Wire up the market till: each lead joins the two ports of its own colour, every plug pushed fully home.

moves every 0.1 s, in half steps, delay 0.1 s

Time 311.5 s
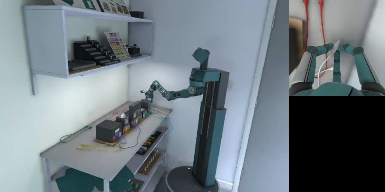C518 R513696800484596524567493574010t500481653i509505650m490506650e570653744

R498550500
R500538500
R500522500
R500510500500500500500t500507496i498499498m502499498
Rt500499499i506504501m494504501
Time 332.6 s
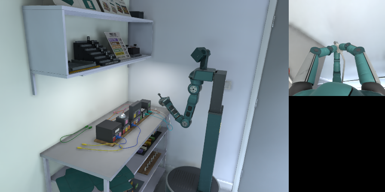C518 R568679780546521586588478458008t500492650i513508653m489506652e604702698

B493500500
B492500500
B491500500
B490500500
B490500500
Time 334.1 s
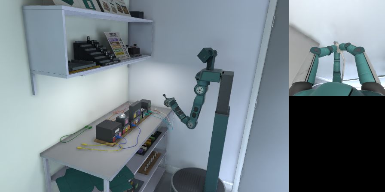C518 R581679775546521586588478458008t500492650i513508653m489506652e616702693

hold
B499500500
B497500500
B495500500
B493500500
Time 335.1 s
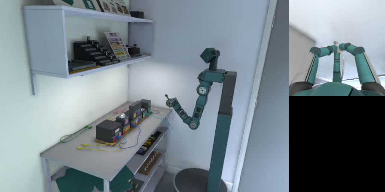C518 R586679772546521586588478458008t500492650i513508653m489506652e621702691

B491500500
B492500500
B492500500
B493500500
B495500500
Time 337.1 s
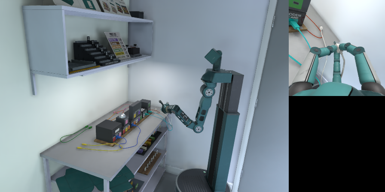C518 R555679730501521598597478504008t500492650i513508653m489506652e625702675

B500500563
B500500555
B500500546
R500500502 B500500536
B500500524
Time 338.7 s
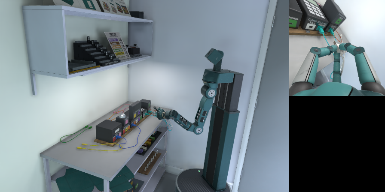C518 R534685708478521595594477526008t500492650i513508653m489506652e620701666

R426542527
R428546527498496500500
R434546525
R460530515
R488510504500498500500
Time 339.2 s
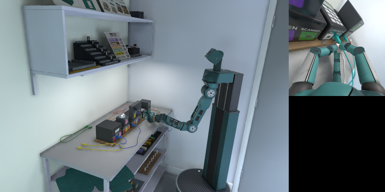C518 R513699716477522595593477527008t500492650i513508653m489506652e607698668

R500500498
hold
hold
hold
R490500504500502504500t500501499i491495495m509495495
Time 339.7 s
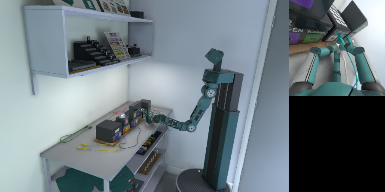C518 R513699716477521595593477528008t500492650i513508653m489506652e607698668

R482500506500506508500
R484500506i490494495
R490500504
R494500504
hold
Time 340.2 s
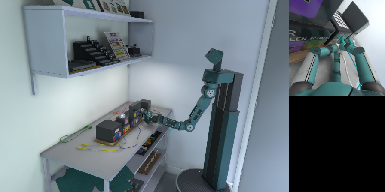C518 R509699717478521595595480526007t500492649i513508653m489506652e604696668

R498498498
R496500498498498500500
R500502500496486502500
R504502502496472504500
R508502504496466504500
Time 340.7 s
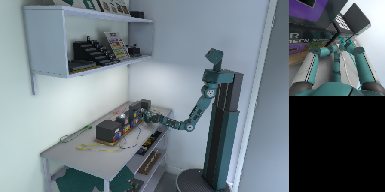C518 R509699717474522594593481530007t500493649i513508653m489506652e605697669

R508502504496466504500
R506502504496466504500
R504504504494466504500
R504504504494466504500
R506504506496466504500
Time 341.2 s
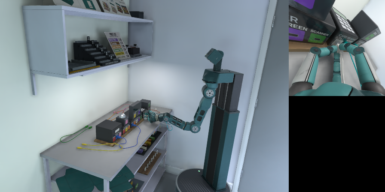C518 R510700717442524578578488561007t500493649i513508653m489506652e620701672

R504504506496464504500
R504504506494464504500
R502504506494466504500
R502504504494468504500
R500502502496478502500
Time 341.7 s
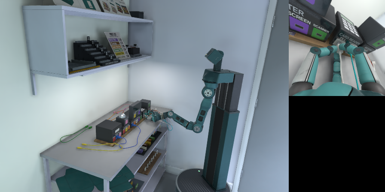C518 R511700718422524557558493581007t500493649i513508653m489506652e625702674

hold
hold
hold
hold
hold
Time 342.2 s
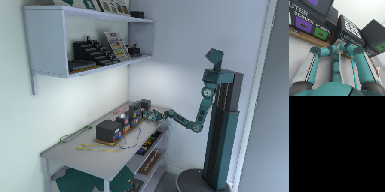C518 R511700718416524549550495587007t500493649i513508653m489507652e625702676

R498502500500500500500
hold
Rt500502500i489494494m511494494
R496506502t500506497i483490490m517490490
R496508502498500500500t500509496i479488487m521488487
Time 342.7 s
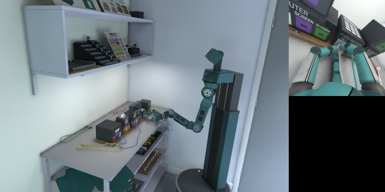C518 R511700718416524549550495587006t500495649i513508653m489506652e625702676

R494504500494500502500t500508495m521488486
R492500498488500504500t500507496i478487486
R494500500
R494500504498498498500
R494502506506498496500
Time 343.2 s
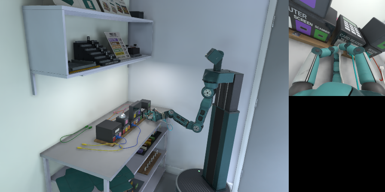C518 R511700718416524549550501586004t500496648i513508652m490506652e625702676

R494506508512500494500
R492510504514500492500
R490510500512500492500
R490506500
R488502500498498500500
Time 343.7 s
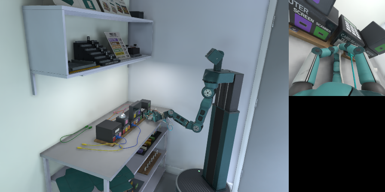C518 R511700719417523551550489586004t500496648i513508652m490506652e624702676

R488500502490498502500
R490498506486500504500
hold
R494504504500498500500
R494506504
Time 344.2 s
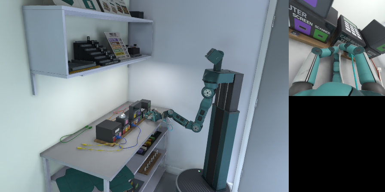C518 R510700719417524549550496586004t500496648i513508652m490506652e623702676

hold
hold
R492506506500506498500t500513492i470483478m529483478
R490506508500512498500t500517487i465480471m534481471
R488506508t500517488
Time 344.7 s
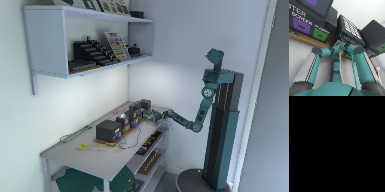C518 R510700719418524552552495585003t500497648i513508652m490506652e623702676

R486506508m534480470
R486506510
Ri465480471
hold
hold
R484508512
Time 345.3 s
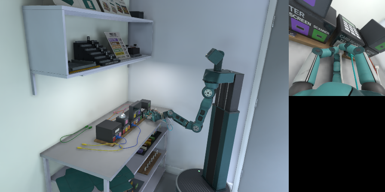C518 R510700719419523554554494584002t500498647i513508652m490506652e623702676

R480510514
hold
hold
R478510516
R476512516
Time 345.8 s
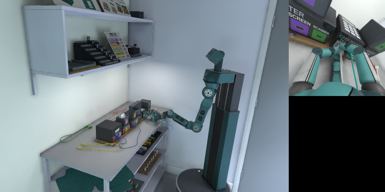C518 R509700720419523554554494584001t500499646i513507652m490506651e623702676

R476512516
hold
hold
R474512516
R472514518
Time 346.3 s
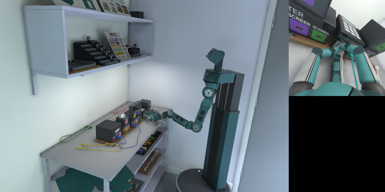C518 R509700720419523554554494584001t500500646i513508652m490506651e622702676

R472514518
hold
hold
R470514520
R466516519
hold
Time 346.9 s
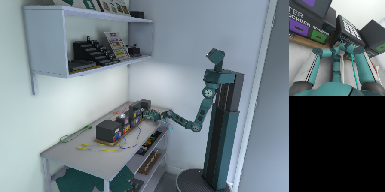C518 R508700720419522554554494584001t500501645i513508652m490506651e622701676

hold
hold
hold
hold
R474514520
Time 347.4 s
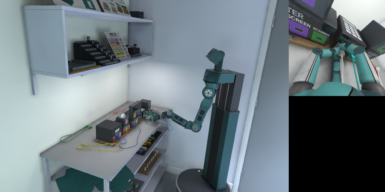C518 R507700720419522554555494584002t500501644i513508652m490506651e621701677

R476512518t500511493m533481472
R488506510t500504497i473484480m525486481
R500500502t500489505i491495494m506496495
R502498500494498492500t500478508i504502500m492504501
R502498500492498486500t500477508i506504501m490506501
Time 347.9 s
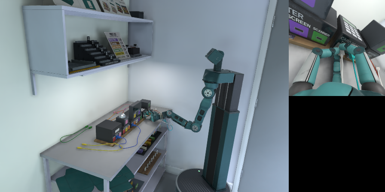C518 R507700720419523554555494584002t500499645i513508652m490506652e622702676

R506496496490500482500t500486504i507504501m490506501
R510494494490500480500m494503501
R520496490490500482500i502501500m499501500
R534496487492500486500i499500500
R552490477498500496500t500501500
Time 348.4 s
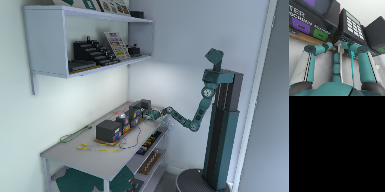C518 R511700718424541551553493585030t500477653i520512652m480512652e620701677

R567482469504500506500
R569462467508500516500
R560446473510500520500
R536462487506500514500
hold
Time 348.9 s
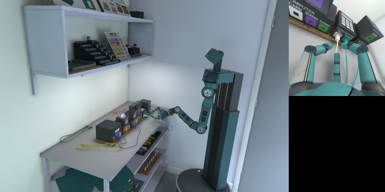C518 R527692711421533552553494584028t500478653i519511652m480512652e634703671

R498500500
R498500500
R502500506500502500500
R511498540500508492500
R523498576500514484500
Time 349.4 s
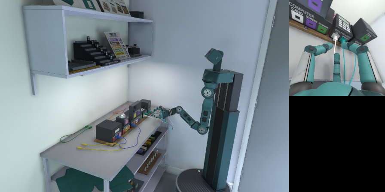C518 R528690711421531553554494584028t500478653i519511652m480512652e635703670

R527498592498518480500
R526498594498518478500
R526498594498518478500
R527500592498518478500
R525506592496518478500
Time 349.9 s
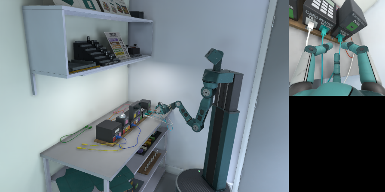C518 R535690735436544563564484575028t500478653i519511652m480512652e625702679

R522510594496518480500
R520514594498518480500
R518516594498516478500
R517516592496516478500
R519516592496518480500
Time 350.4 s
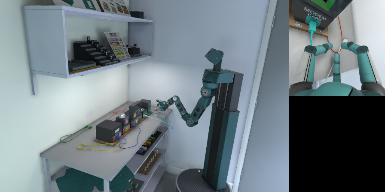C518 R542693761457556571571472565028t500478653i519511652m480512652e614696694

R518516594496516480500
R517516586496514480500
R511508552498510488500
R504502516
hold
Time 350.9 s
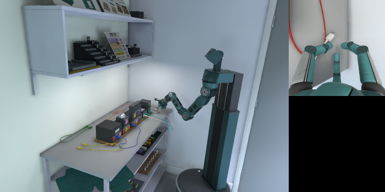C518 R547698784478565573573462556028t500478653i519511652m480512652e607688707

hold
hold
hold
R498500500
R498500498
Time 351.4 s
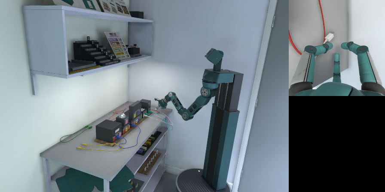C518 R547698784478564573573462556028t500478653i519511652m480512652e607688707

hold
hold
hold
R498500504494508512500i499500500m502499500
R494500506488516524500
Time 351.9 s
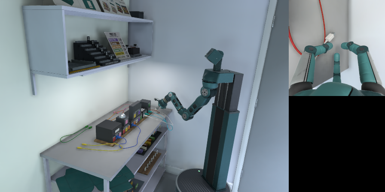C518 R547698784477564573574463556028t500478653i519511652m480512652e607688707

R494500508486520528500
R496500508488520530500
R494500508488520530500
R494498506488520528500
R496500506486518528500
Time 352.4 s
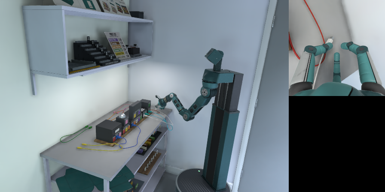C518 R545698786473567569590492543026t500478653i519511652m482511652e610689707

R496500508486518530500
R496500508488520530500
R494500508488520528500
R494498508488518528500
R494498506488518530500
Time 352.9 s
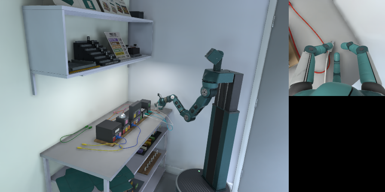C518 R543698788467568565594522525026t500478653i519511652m482510652e612691706

R496500506488518530500
R496500508488518528500
R496500508486520528500
R494500508486520530500
R494502506488518530500
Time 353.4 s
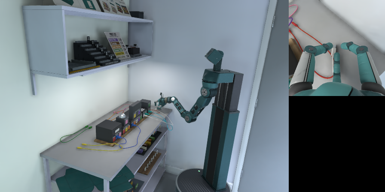C518 R542697790460566563587549503026t500478653i519511652m482510652e614693704

R496502506488518528500
R496502508488518528500
R496502508488518530500
R496500508488518530500
R494498508488518530500
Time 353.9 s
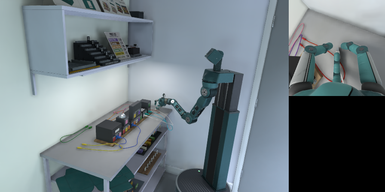C518 R540698792453562562569570482026t500478653i519511652m482510652e615694701

R494498508488518530500
R496498508488516530500
R498500510488516530500
R498500510490514530500
R498500504494508518500
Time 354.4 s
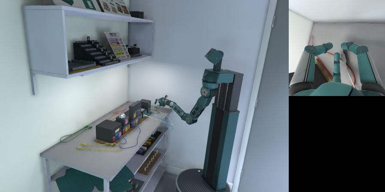C518 R539697795446555563542583463026t500478653i519511652m482510652e615695700

R500500500498502506500
hold
hold
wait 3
R502500502
hold
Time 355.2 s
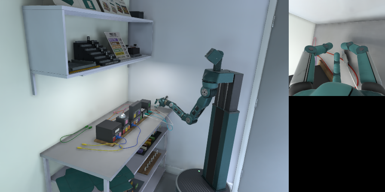C518 R539697795444553563536585461026t500478653i519511652m482510652e615695699

hold
hold
R498510476494496500500
R497520454488492500500
R497526458
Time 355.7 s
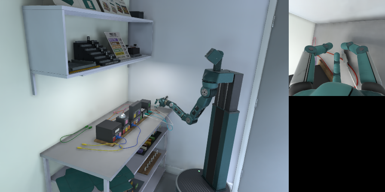C518 R539699792443555560537583459026t500478653i519511652m482510652e617696697

R496526474
R498520490
R500514498
hold
hold
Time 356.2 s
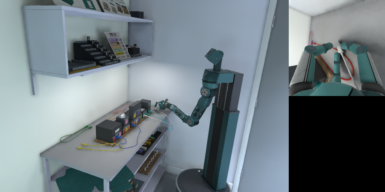C518 R538704787442557558538582458026t500478653i519511652m482510652e618697694

hold
R500500500t500505500i496498500m504498500
hold
Rt500506500i496498500m504498500
Rt500506500i496498500m504498500
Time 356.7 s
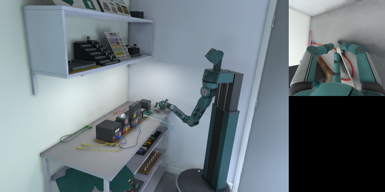C518 R538704787442557558538582458019t500482653i516509652m485509652e618697694

Ri496497500m504498500
Rt500501499i498499499m502499499
Rt500503497i494497496m506497496
Ri494496496m507496496
hold
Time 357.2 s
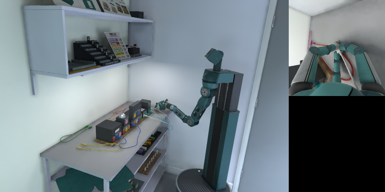C518 R538704787442557558538582458010t500489650i513507652m487507652e618697694

R500502498t500501500
Rt500501500
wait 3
R502500500
hold
R500498500
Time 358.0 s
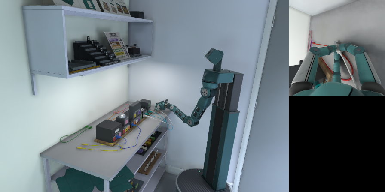C518 R538705787442557558538582458009t500490650i513507652m487507652e618697694

R500492500
R500482500
R500474500
R500464500
R500452500
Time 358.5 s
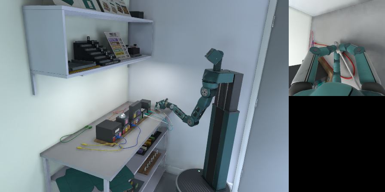C518 R538701787442557558538582458009t500490650i513507652m487507652e618697694

R500458500
R500480500
hold
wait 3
R500498498
R498498498
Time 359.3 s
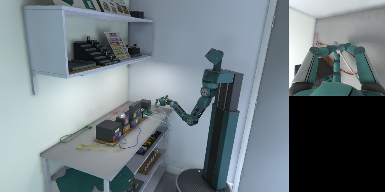C518 R538694787442557558538582458009t500490650i513507652m487507652e617696696

hold
hold
hold
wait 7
R501492466508494488500
R501484434516488476500
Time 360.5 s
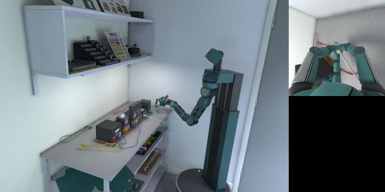C518 R538693786442557559539582459009t500490650i513507652m487507652e616696696

R501480420520486472500
R499478420520488472500
R495480424518488472500
R491484426518486472500
R487486426518486472500
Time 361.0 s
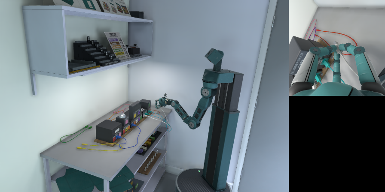C518 R538688765450559563564575480009t500490650i513507652m487507652e619700686

R481486426518486472500
R477490428518486472500
R475494430518486474500
R475496430518486474500
R475498430520486472500
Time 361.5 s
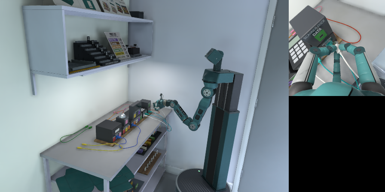C518 R533685745457559568582557502009t500490650i513507652m487507652e618700680

R473500430520486472500
R471502430518486474500
R473502430518486474500
R473502432520486474500
R471506432520486474500
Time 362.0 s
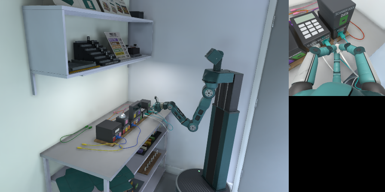C518 R526685725463555574592532522009t500490650i513507652m487507652e614700675

R469510431518486472500
R469512433518486474500
R467516435520484474500
R467520435520484474500
R465520435520486474500
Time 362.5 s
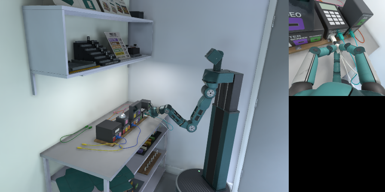C518 R517688707465549580592502539009t500490650i513507652m487507652e608698669

R465520437520486474500
R463520439520486474500
R459520441520486474500
R453520443520486476500
R445520447520484476500
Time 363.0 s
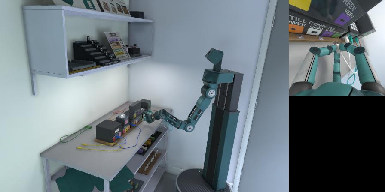C518 R506694690466540585583471547009t500490650i513507652m487507652e600695662

R445520453518484476500
R464512471510490486500
hold
hold
R502500500500500500500
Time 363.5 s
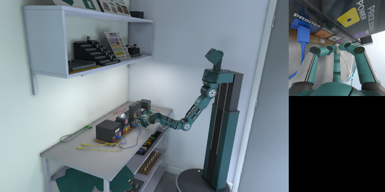C518 R497697682463535586574455550009t500490650i513507652m487507652e592689657

hold
R500500500
hold
hold
R492500502498506504500i494497497m506496497
